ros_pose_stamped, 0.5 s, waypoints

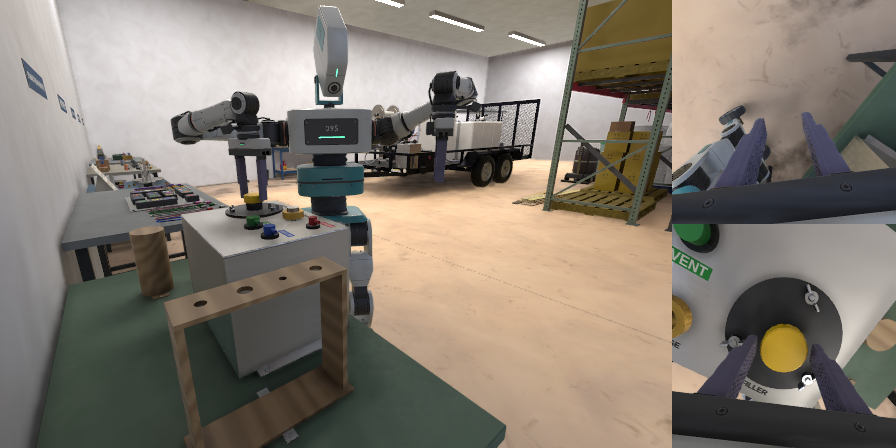R 411 -268 344, -1 0 -100, -63 -78 0, 69. L 462 290 389, 0 0 -100, 95 -33 0, 47. Base. Camera 1362 -122 522, -95 10 -28, 11 99 -2
right_pose: {position: {x: 0.4105, y: -0.2680, z: 0.3437}, orientation: {x: 0.943, y: -0.332, z: -0.003, w: 0.001}}
right_gripper: {position: 0.0690}
left_pose: {position: {x: 0.4622, y: 0.2902, z: 0.3886}, orientation: {x: 0.815, y: 0.580, z: 0.001, w: 0.001}}
left_gripper: {position: 0.0466}
base: {forward: 0.0000, left: 0.0000, turn_left: 0.000}

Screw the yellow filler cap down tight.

right_pose: {position: {x: 0.4109, y: -0.2678, z: 0.3437}, orientation: {x: 0.985, y: 0.173, z: -0.002, w: 0.002}}
left_pose: {position: {x: 0.4623, y: 0.2902, z: 0.3884}, orientation: {x: 0.815, y: 0.580, z: 0.001, w: 0.001}}
base: {forward: 0.0001, left: 0.0001, turn_left: 0.000}
